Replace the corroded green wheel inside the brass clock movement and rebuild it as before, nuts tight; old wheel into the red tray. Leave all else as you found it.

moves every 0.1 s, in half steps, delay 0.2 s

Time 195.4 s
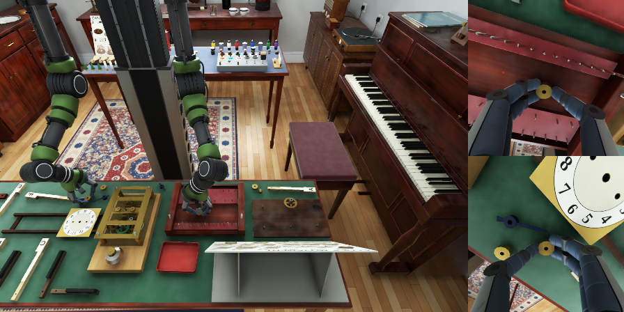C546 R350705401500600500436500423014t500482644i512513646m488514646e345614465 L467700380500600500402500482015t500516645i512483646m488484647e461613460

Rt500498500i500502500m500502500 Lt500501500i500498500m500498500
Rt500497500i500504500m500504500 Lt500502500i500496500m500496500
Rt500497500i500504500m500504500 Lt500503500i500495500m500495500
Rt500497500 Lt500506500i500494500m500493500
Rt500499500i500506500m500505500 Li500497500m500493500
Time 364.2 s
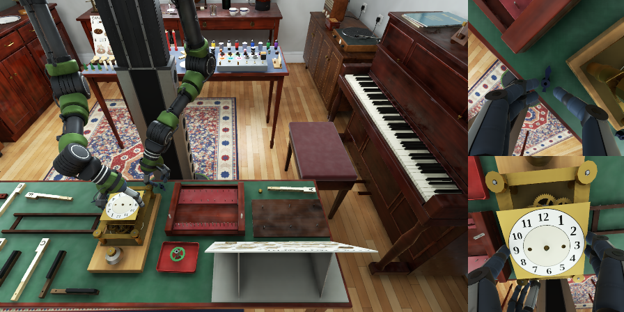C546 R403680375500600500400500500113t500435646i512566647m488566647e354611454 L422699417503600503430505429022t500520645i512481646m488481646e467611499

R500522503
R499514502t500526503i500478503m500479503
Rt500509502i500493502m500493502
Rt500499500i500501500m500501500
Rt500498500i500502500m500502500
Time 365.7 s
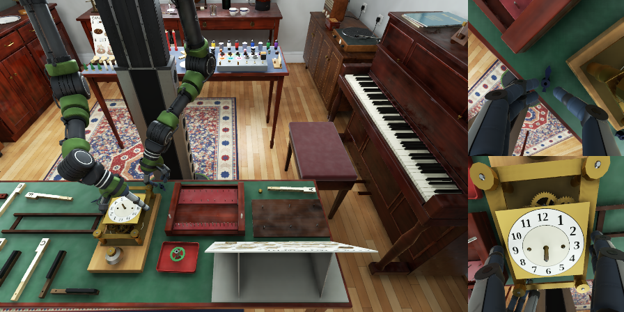C546 R403684375500600500400500500126t500423645i512577646m488577646e355611453 L422699417503600503430505429022t500520645i512481646m488481646e467611499

Rm500498500
Ri500498500m500498500
Rm500498500
Rt500501501 L499510502500502500500
Ri500499501 L499522502498508499500
Ri500499501 L499534502498514499500t500495500i500504500m500504500
L500544503500518500500
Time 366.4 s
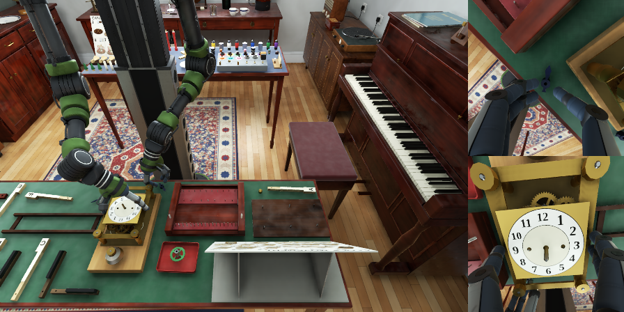C546 R403684375500600500400500500126t500425645i512574646m488574646e355611453 L422699417503600503429505430022t500520645i512481646m488481646e467611499

Rm500499501 L499540502500516500500t500495500i500504500m500504500
Lt500495500i500504500m500504500
Ri500498500m500500501 L500514500t500495500i500504500m500504500
Lt500501500i500501500m500504500
Rt500501500 L502508504t500498499i500502499m500501499
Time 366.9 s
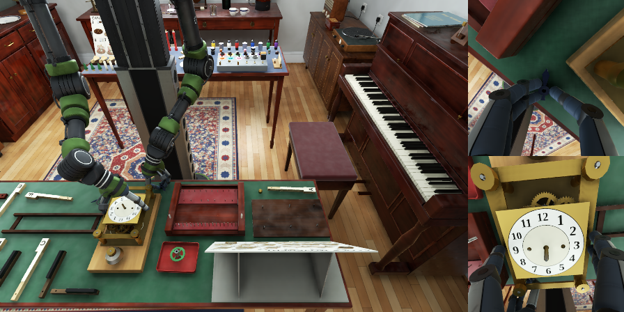C546 R403684375500600500400500500126t500425646i512574647m488574647e355611453 L422705416504600502423504437011t500514645i512485647m488486646e466611496

Lt500495498i500504498m500503498
Lt500492497i500506498m500505498
Ri500500501
Rm500499499
Lm500505498
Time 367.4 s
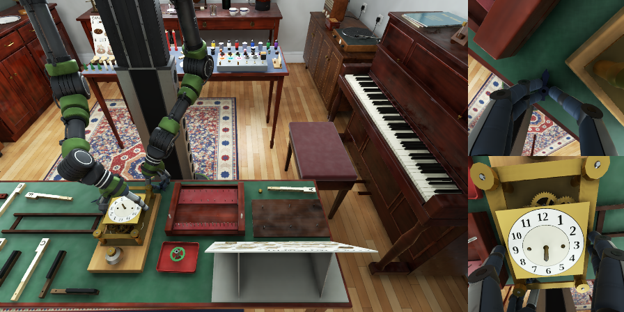C546 R403684375500600500400500500126t500425645i512573646m488574647e355611453 L422706416503600502423504437009t500513644i512486646m488487646e465611496

R500500503i500501500
R502488501
R500472500m500501500
R500458500
R500450500t500499500
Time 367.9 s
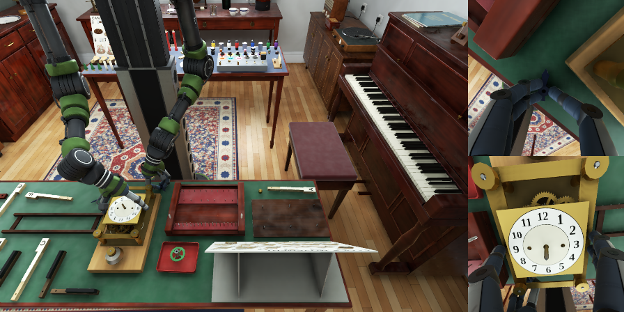C546 R403683375500600500400500500126t500426646i512574647m488573646e355611454 L422706416504600502423504437008t500512644i512487646m488487646e465612496

R500448503
R502450501
R500454503
R499460502
R499470502
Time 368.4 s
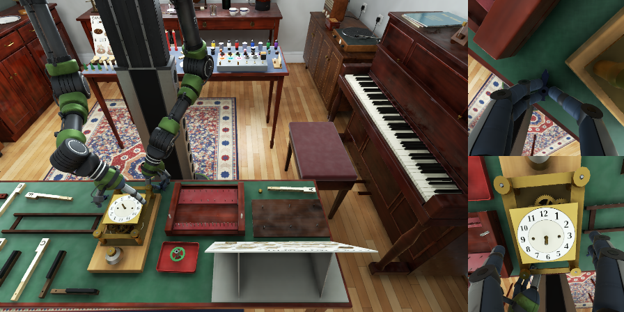C546 R403674375500600500400500500126t500424646i512574647m488574646e354611455 L422706416504600502423504437008t500512644i512487646m488487646e465612496

R499480502t500505500i500495500m500494501
R496490505500504500500t500512500i500488500m500487501
R491496508500506500500m500487501
R482500514500512500500t500511499i500490499m500489499
R476502519500516500500t500511499i500490499m500490499
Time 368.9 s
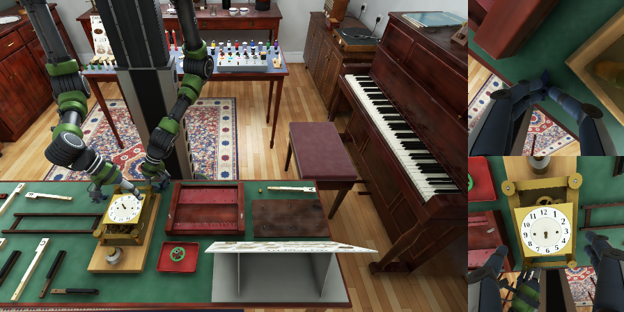C546 R403668375500600500400500500122t500429646i512569648m488569647e354612456 L422706416504600502423504437008t500512644i512487646m488487646e465612496

R469504525502520501500t500511500i500490500m500490500
R467504528502524501500t500512500i500489500m500488500
R463504530502524501500t500513500i500488500m500488500 L502500504
R464504528500524500500t500512500i500489500m500488500 L502494504
R464504528499524502500t500512500i500488500m500488500 L502488504
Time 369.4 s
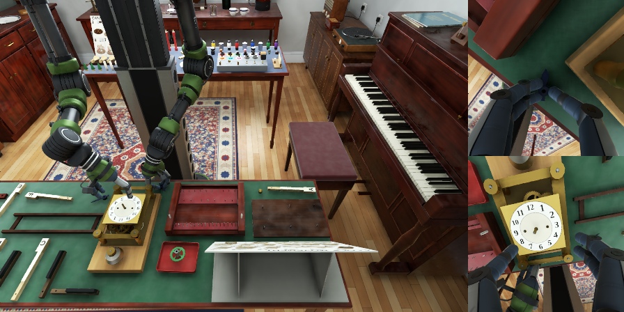C546 R398668378500600500401500511088t500447645i512553647m488551647e351613461 L422706416504600502423504437008t500512644i512487646m488487646e465612496

R465504531500524503500t500512500i500488500m500488500 L500480503
R463502530500526503500t500512500i500488500m500488500 L500462503
R463502530502526501500t500512500i500488500m500488500 L499440502
R463504530502524501500t500512500i500488500m500488500 L498412496
R466504530500524500500t500511500i500488500m500488500 L494392491500498500500
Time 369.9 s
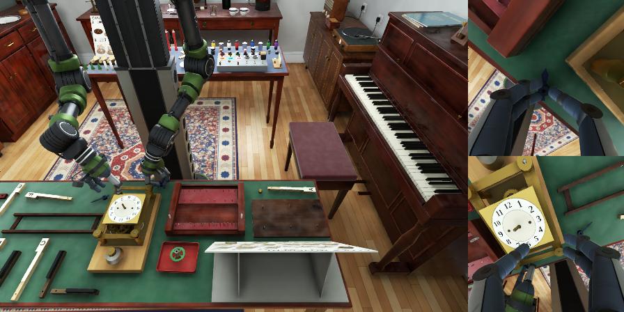C546 R391669384499600501404499528052t500465645i512535647m488534647e347614470 L422703417504600503423505437008t500512644i512486646m488487646e466611498

R464504528499524502500t500503499i500497499m500497499 L488386476500494500500
R463504530499524502500t500513496i500490497m500490497 L478388456500490500500
R463504530500524503500t500502499i500498499m500498499 L468404432500486500500t500495498i500506497
R463504530502524501500t500512497i500490498m500490498 L460420413500482500500
R464508528502526501500t500497502i500500501m500501501 L453442398500478500500
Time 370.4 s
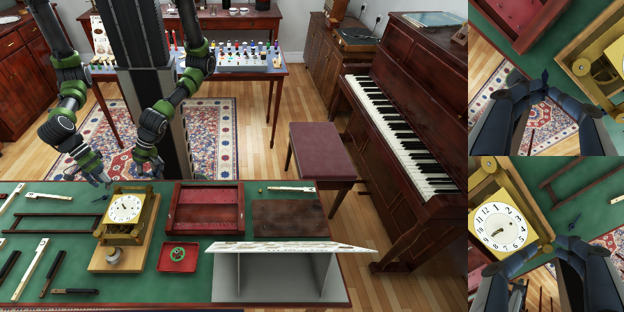C546 R383669390499600501411498545021t500481644i512521645m488519645e345614479 L420680412504600502425504434008t500512644i512486646m488487646e467610500

R464510528502526501500t500504499i500496499m500497499 L447458389500478500500
R464516528500526503500t500494503i500502502m500504502 L447474384500476500500
R465520531499524502500 L445482385500476500500
R463526530499524502500t500496502 L451490397500478500500
R465536531499524502500 L459494418500484500500
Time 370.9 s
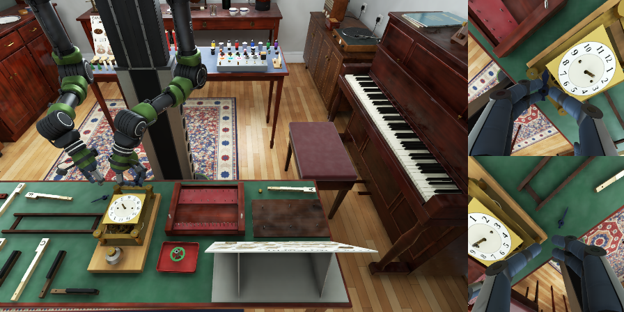C546 R376671395498600503420497560017t500483644i512517646m488517646e343613488 L410670391503600503435505424008t500512644i512487646m488487646e459614482

R467546528500522503500 L473498445498490499500
R471556526500520503500 L485500469497494500500
R476562522500518503500
R481566519500514500500
R487568515500510500500
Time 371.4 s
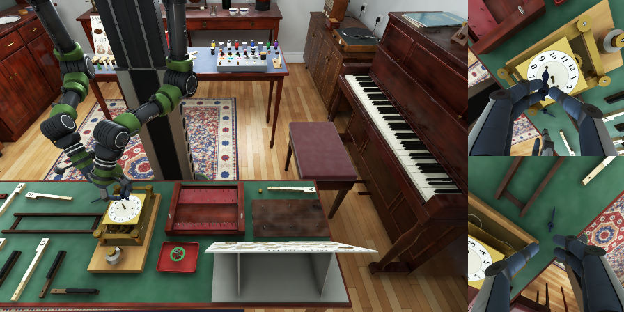C546 R369679400497600503430496572021t500480646i512519647m488519647e342612495 L404669377503600504443505418008t500512644i512487646m488487646e452614467

R490570510500506500500
R494570505
R495566504499502502500
R498554503499502502500
R499540504 L500500503
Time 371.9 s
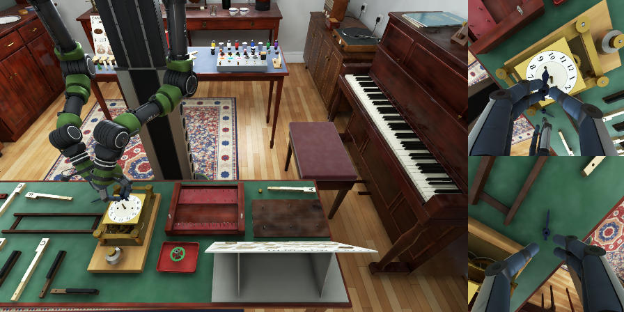C546 R367691403497600504435496576021t500480646i512519647m488519647e342612496 L404669377503600503443504418008t500512644i512487646m488487646e451614467

R500524503
hold
R502506501
hold
hold
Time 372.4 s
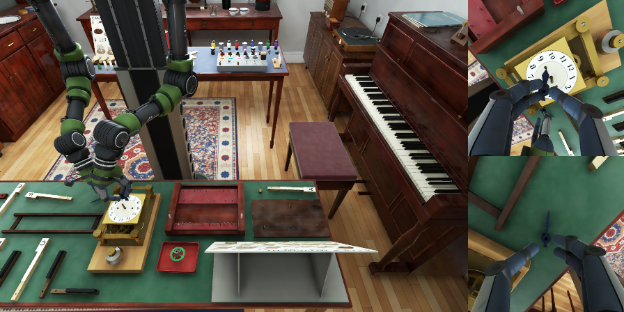C546 R366698403497600503436495576021t500480646i512519647m488519647e342612494 L404669377503600503443504418008t500512644i512487646m488487646e451614467

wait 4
R498516499500506500500 L495510489
R498528499500512500500t500505500i500495500m500496500 L491516478
R498542499t500506500i500494500m500495500 L491520478
R498544499m500495500 L495520486
R499534502t500506500i500494500m500495500 L498518496
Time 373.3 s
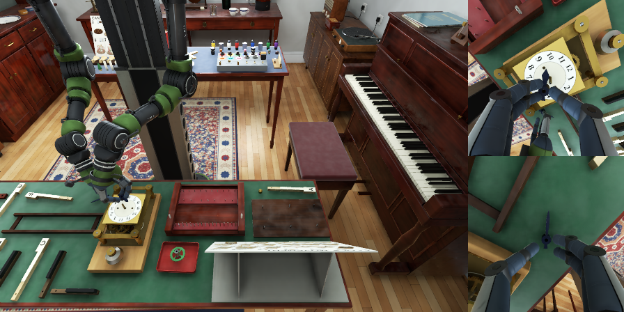C546 R366700403497600503437495578020t500481646i512518647m488518647e343612493 L403670376503600503443504418008t500512644i512487646m488487646e451613465

R500520503t500506500i500494500m500495500 L500514500500500500500
Rt500502499i500499499m500499499 L500510503
Rt500504498i500496498m500496498 L500510503
Rt500507496i500494497m500493497 L499520502
Rt500509496i500492497m500492497 L500532500
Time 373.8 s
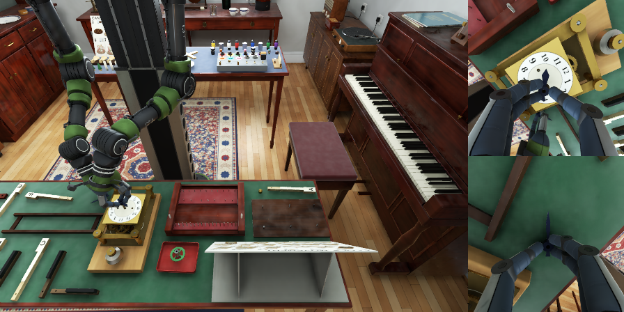C546 R366705402497600503440496580009t500487646i512513648m488514648e343613491 L403673374503600503443504418008t500512644i512487646m488487646e450613464

L500540500
L502540501
L500532503
L500520503
L500512503
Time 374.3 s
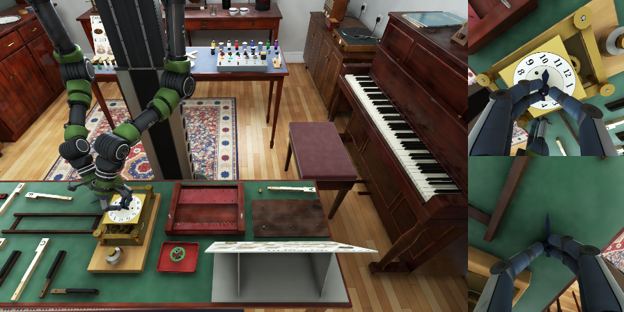C546 R366706402497600503440496580008t500488645i512512647m488513646e343613491 L403678374503600503443504418008t500512644i512487646m488487646e449613463

hold
Li500505499m500506498
hold
hold
hold
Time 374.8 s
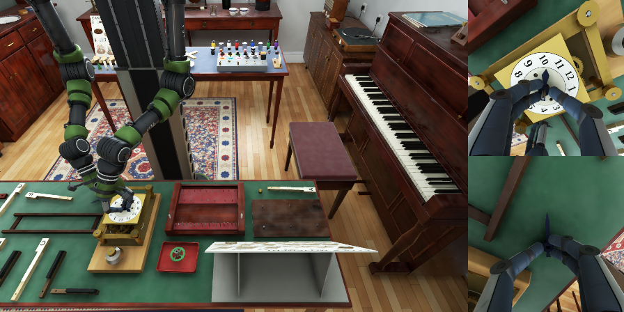C546 R366706402497600503440496580008t500488645i512512647m488513646e343613491 L403681374503600503443504418008t500512644i512487646m488487646e449613463

hold
Lt500497499i500503499m500503499
Lt500499500i500499500m500500501
Lt500502500i500498500m500498500
Lt500503500i500497500m500497500
Lt500504500i500496500m500496499
Lt500504500
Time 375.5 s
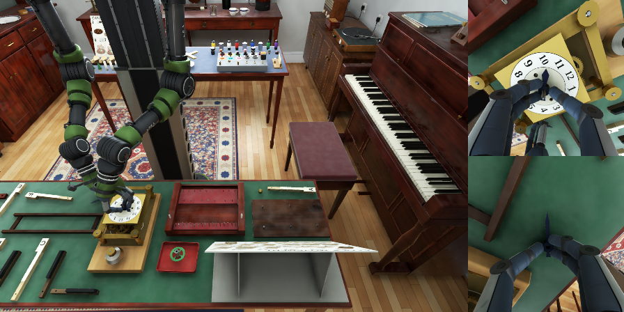C546 R366706402497600503440496580008t500488645i512512647m488513646e343613491 L403681374503600503443504418010t500513645i512486646m488486647e449613463

hold
Lt500503500m500499500
R500502503 L500494500t500503500
R500496503 L500478500
R500490503 L500462500
R500484503 L500452503t500501501i500499500m500499501
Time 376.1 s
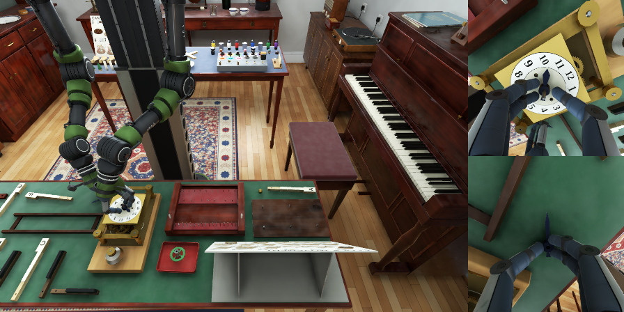C546 R366706402497600503440496580008t500488645i512512647m488513646e343613491 L403681374503600503443504418019t500518644i512482646m488483646e449613463

R502468501 L500452503m500498501
R503444500 L500454503
R512414494t500507497 L500462503
R523388485 L502470501
R544378470 L516482505t500499500i500501500m500501500
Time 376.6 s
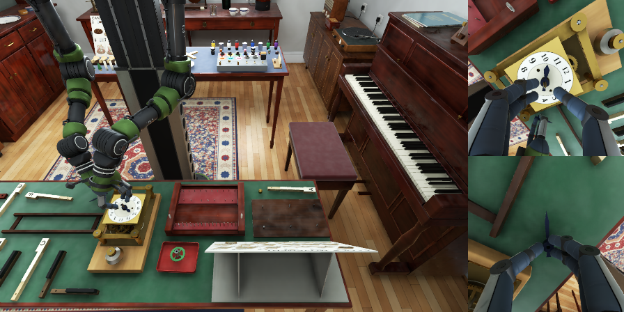C546 R366701402497600503440496580008t500488645i512512647m488513646e342612493 L403672374503600503443504418022t500520645i512481646m488481646e450613464

R564382457 L545492513500502500500t500495499i500504499m500504499
R584398443 L581498522t500498500i500501500m500501500
R600416432 L612502530500504500500t500496499i500503499m500504499
R612438426 L633502536500506500500t500502501i500499501m500499501
R621456420 L642504540500506500500
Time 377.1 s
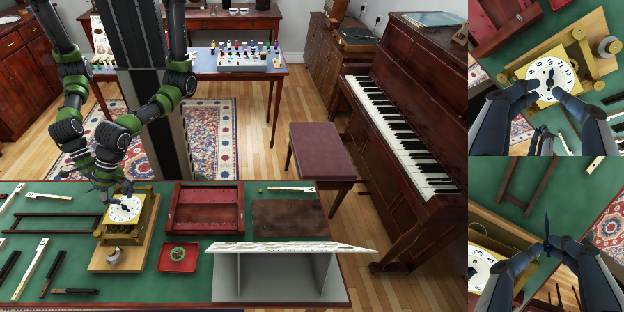C546 R375679396497600503440496580008t500488645i512512647m488513646e341613490 L408668375503600503442504418017t500517645i512483646m488483646e452614467

R616472424 L644504541500506500500
R603484431 L645504542500506500500t500501500m500499500
R578492448 L644504541500506500500
R548496468 L644504541501506498500
L644504541500506497500
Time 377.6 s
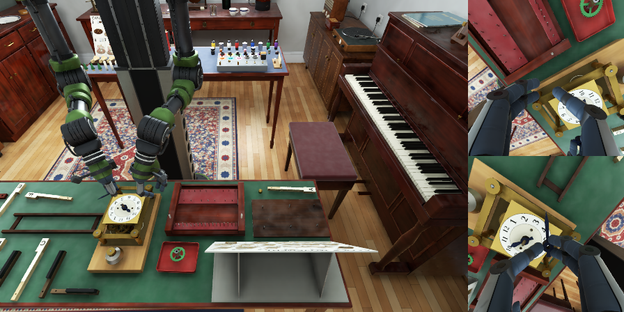C546 R397669381496600504440495580008t500488645i512512647m488513646e349614470 L435669383502600503439504421020t500519646i512482647m488482647e457614480

R508500496 L644504541500506497500
L644504541500506497500
L644504541501506498500
L645504539501506498500
L645504539501506498500
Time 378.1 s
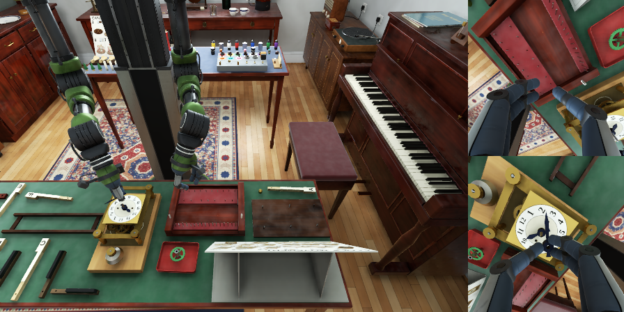C546 R404669377497600503440495580008t500488645i512512647m488513646e352613464 L464669391502600503436504423020t500519645i512482647m488482647e454614487

L646504541501506498500
L646504541501506498500
L646508541501506498500
L645518539501506498500
L639536538501506498500
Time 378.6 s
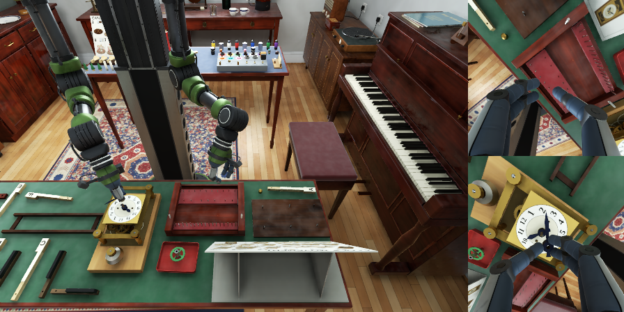C546 R404669377497600503440495580008t500488645i512512647m488513646e352613464 L493670399502600503433504426020t500519645i512482647m488482647e453614480

L628558535
L609584531501504498500
Rt500506498m500492497 L584608524
L556618519
L531612513
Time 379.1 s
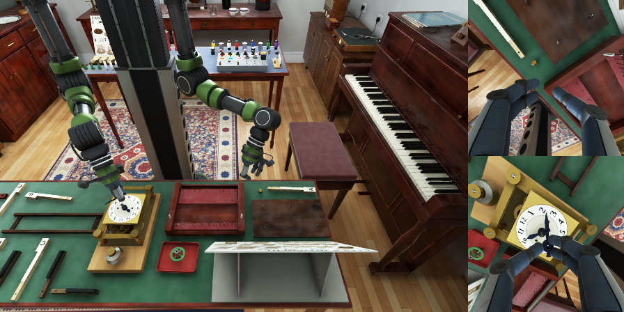C546 R404669377497600503440495580008t500488645i512512647m488513646e352613464 L520678406502600503430504428020t500519645i512482647m488482647e463614470

L514588508
L504556505
L500528503
hold
hold
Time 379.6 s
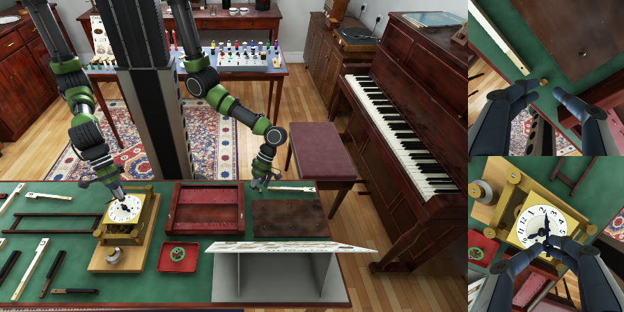C546 R404669377497600503440495580008t500487645i512512646m488513646e352613464 L528698408503600503430504429020t500519645i512482647m488482647e472612465

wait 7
R496500502 L497500500
hold
hold
R498502503
hold
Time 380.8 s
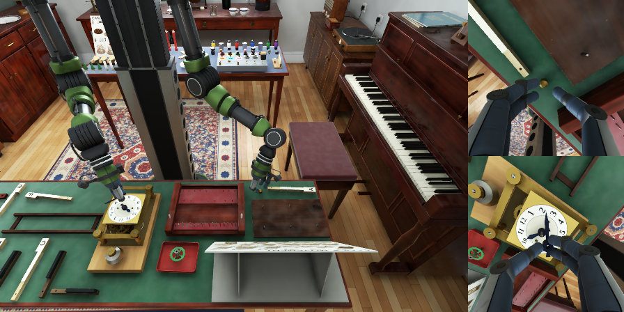C546 R404669377497600503440495580008t500487645i512512646m488513646e352613464 L528699408503600503430504429020t500519645i512482647m488482647e472612465

hold
R499512492500502500500 L499510504
R499522482500504500500 L501520508498502499500
R499526482 L502522507
R498524489 L502520504t500496500i500505500m500504500
R498518496 L500526503500510500500t500495500i500506500m500505500
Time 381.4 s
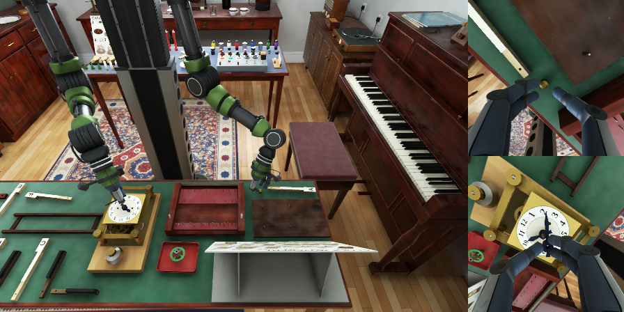C546 R403671375497600504441495580008t500487645i512512646m488513646e353613463 L528700409503600503430504429020t500519645i512482647m488482647e472612465

R497516500 L499534502500518500500t500495500i500506500m500505500
R499518502498500499500 L498530503500518500500t500495500i500506500m500505500
R499524502 Lt500495500i500506500m500505500
R498526503 Lt500499500i500501500m500505500
R498526503 Lt500498499i500503498m500502499
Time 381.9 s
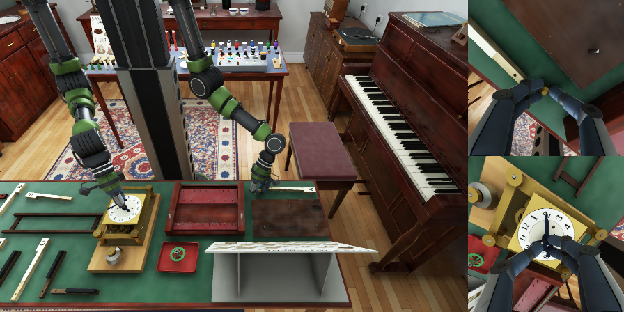C546 R404674374497600503441496581008t500487645i512512646m488513646e353613462 L528705409503600502424504435008t500513645i512488647m488487647e475611463

R499522502 Lt500495497i500505497m500504497
Lt500492497i500507497m500506497
R499508502 Lt500492497
Lm500505498
hold
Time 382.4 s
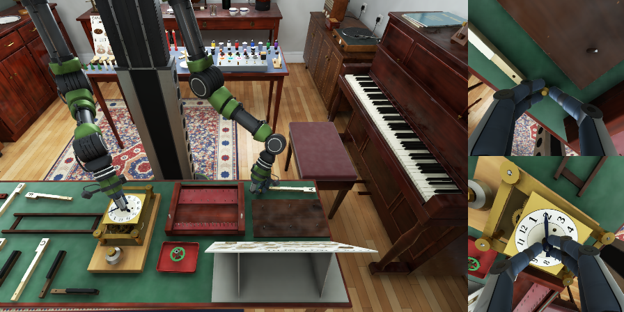C546 R403678374497600503441496581008t500487645i512511646m488512646e353613462 L528706409503600502423504436006t500512645i512490646m488489646e476611463

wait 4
Rt500504499i500497499m500497499 L498498503
R499500502t500501500i500499500m500499500 L498492503
R499490502t500498500i500502500m500502500 L499486502
R499478502t500497500i500503500m500503500 L499478502
R499466502t500496500i500504500m500504500 L497458500500502500500
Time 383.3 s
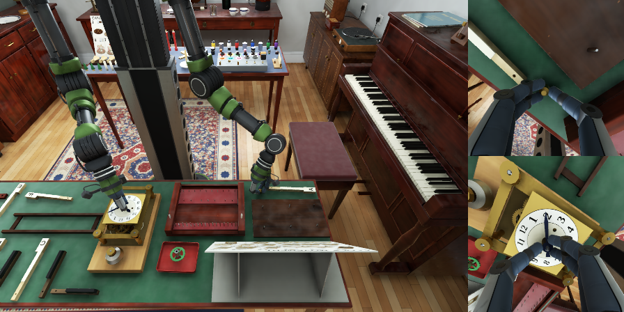C546 R403678374497600503441496581008t500487645i512511646m488513646e353613462 L528706409504600502423504436005t500512644i512490646m488489646e476611463

R499460502 L490432500
R498462503i500504500 L478404496500508500500
R498466503 L460386490500514500500
R498472503t500499500m500501500 L437384484500524500500
R493482502 L415392477500532500500
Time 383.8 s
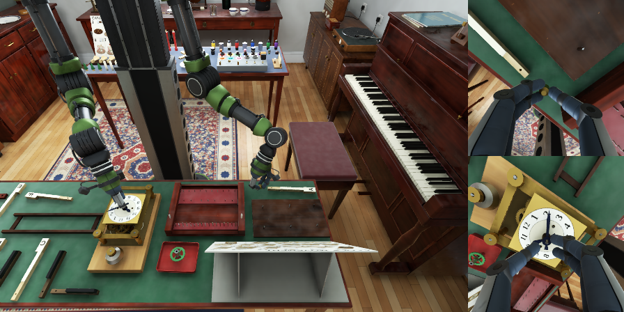C546 R404672374497600503441496581017t500482646i512516647m488517647e353613462 L527696409504600502423504437005t500512644i512490647m488489646e471612466

R473490503 L395410475500542503500
R448498504 L380428471500546503500
R415502507498500499500 L374448469500550503500
R390502508 L370464467500550503500
R375504512497500498500 L369478468500550503500
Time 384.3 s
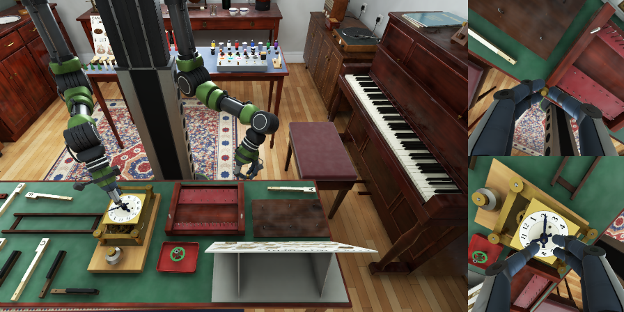C546 R400668374497600503441496581020t500481646i512518647m488518647e352613464 L511675404504600502410504456005t500512644i512490647m488489646e462614471

R368504510 L370486467499550502500
R368504510 L370494467499552502500
R368504510498500499500 L370498467499552502500
R367506512498500499500 L370500467500552503500
R371504510496500499500 L370500467499550502500
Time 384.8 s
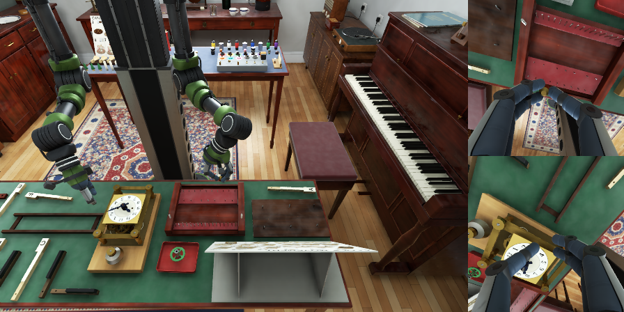C546 R377669375499600502441498581020t500481646i512518647m488518647e346614473 L485670397504600500401504489005t500512644i512490647m488489646e458614473

R386504510 L370500467499550502500
R407504508497500500500 L370500467499550502500
R438502507 L370500467499550502500
R465502504 L372500465499550502500
L370500467499550502500
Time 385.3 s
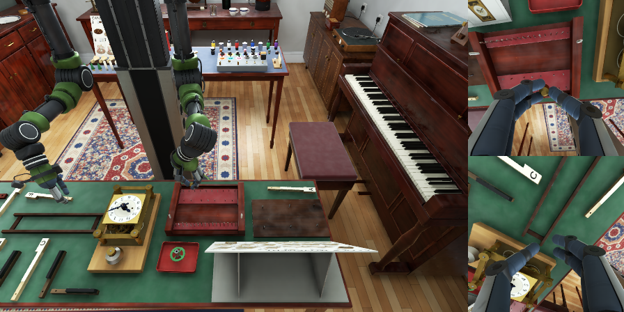C546 R353669377500600500441500581020t500481646i512518647m488518647e346614477 L460669389504600499403504524005t500512644i512490647m488489646e457614470

L372500465499552502500
L370500467499552502500
L370500467499550502500
L370500467500550500500
L375498468500548500500
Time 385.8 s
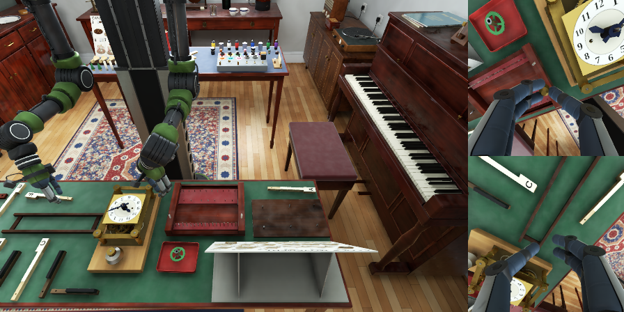C546 R348669377500600500441500581020t500481646i512518647m488518647e346614477 L434669382503600497417504556005t500512644i512490647m488489646e455613459

L387498471500544500500
L408498477500536500500
R500502503 L438500487499526502500
L466500492
hold
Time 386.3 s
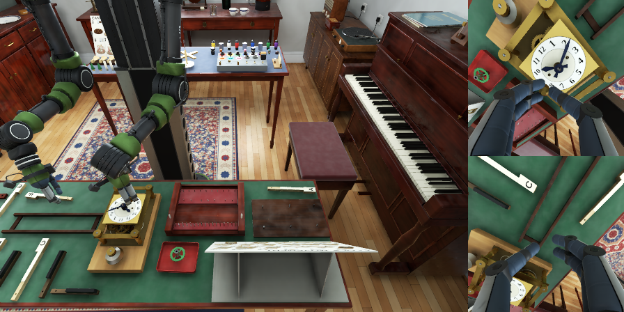C546 R348669377500600500441500581020t500481646i512518647m488518647e346614478 L410669375503600497439505579005t500512644i512490647m488489646e446608445

hold
hold
hold
hold
hold
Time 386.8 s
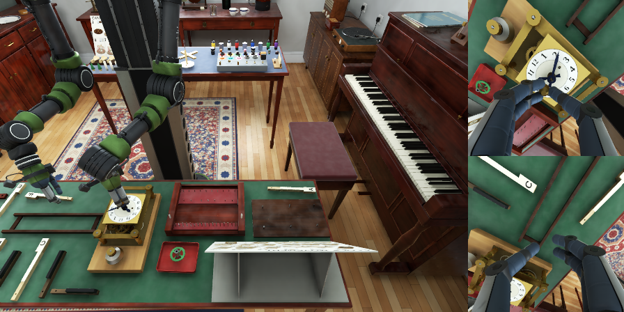C546 R348669377500600500441500581020t500481646i512518647m488518647e346614478 L406669374502600496444504583005t500512644i512490647m488489646e444607442

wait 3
R503500502 L502502504
hold
L503502502
hold
hold
L488510509500508500500t500494498m500506497
L479520515500514500500
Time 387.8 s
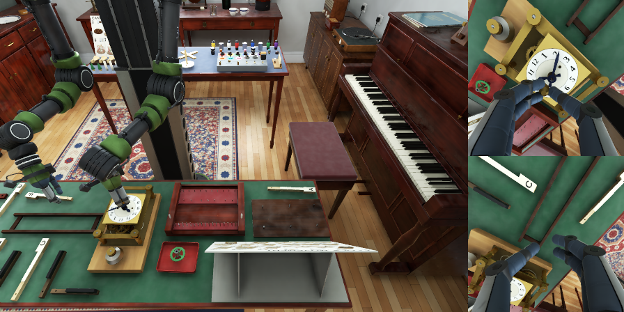C546 R349669377500600500441500581020t500481646i512518647m488518647e346614478 L406669374502600496444504583005t500512644i512490647m488489646e444607442

R502502501 L479524515500514500500
L487522511
L495516504
L499514502
L502514501
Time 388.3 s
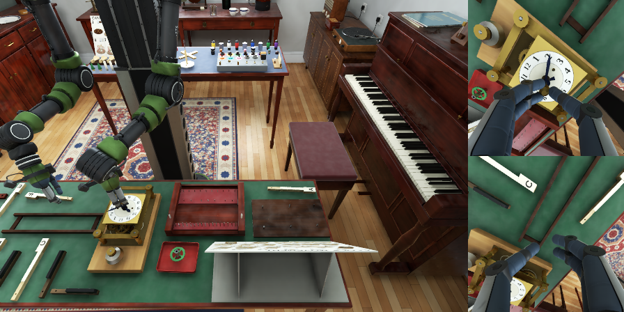C546 R349669377500600500441500581020t500481646i512518647m488518647e346614478 L403672375502600496450504586005t500512645i512490646m488489646e443607442

L502516501
L500514503
L500512503
hold
hold
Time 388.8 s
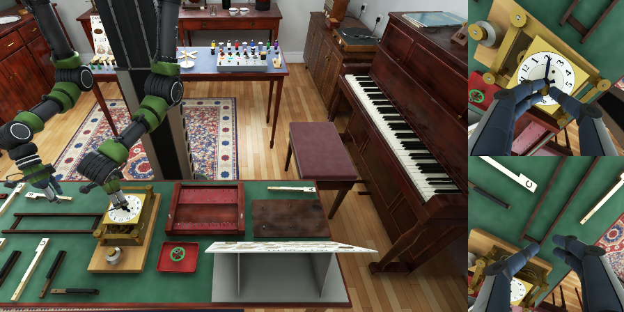C546 R349669377500600500441500581020t500481646i512518647m488518647e346614478 L403675375502600496450504587005t500512645i512490646m488489646e442607442

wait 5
Lt500497499i500503499m500503499
Lt500499500i500501500m500501500
Lt500502500i500498500m500498500
Lt500503500i500497500m500497500
Lt500504500i500497500m500496500
Lm500497500
Lt500501500i500498500
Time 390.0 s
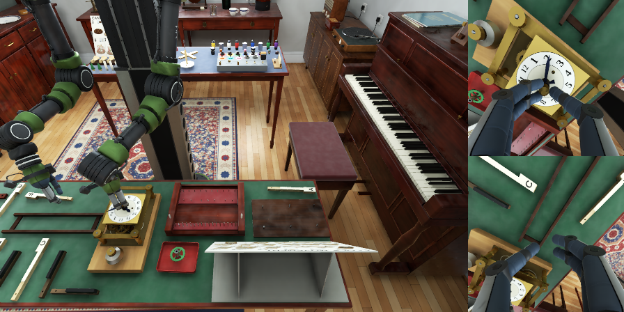C546 R349670377500600500441500581020t500481646i512518647m488518647e346614478 L403675375502600496450504587010t500514645i512487647m488487646e442607442

Lm500500499
L503494500m500501500
L504484498
L505476496i500499500
L504476498t500501500m500499500
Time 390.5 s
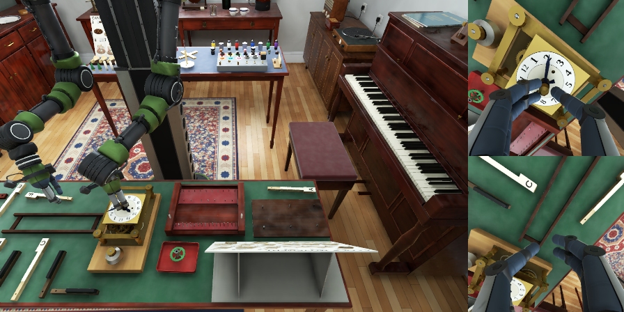C546 R349669377500600500441500581020t500481646i512518647m488518647e346614478 L403675375502600496450504587014t500516645i512485647m488485645e442607442

L503482500i500499500m500498501
Lt500502501i500499500
hold
L500498503
Lt500495500i500506500m500505500
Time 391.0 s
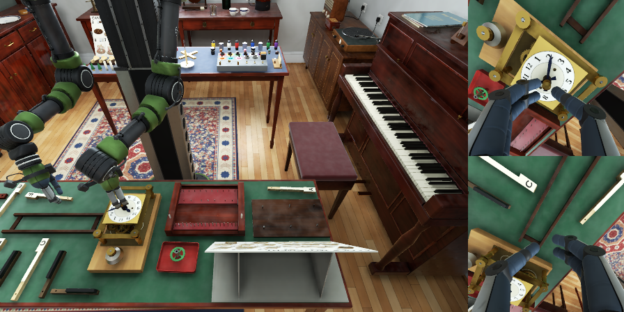C546 R349669377500600500441500581020t500481646i512518647m488518647e346614478 L404671375502600496450504587016t500517645i512484647m488484647e443607442

hold
Lt500494500m500505500
L502502501t500494500i500506500m500505500
Lt500495500i500506500m500505500
Lt500494500i500506500m500505500
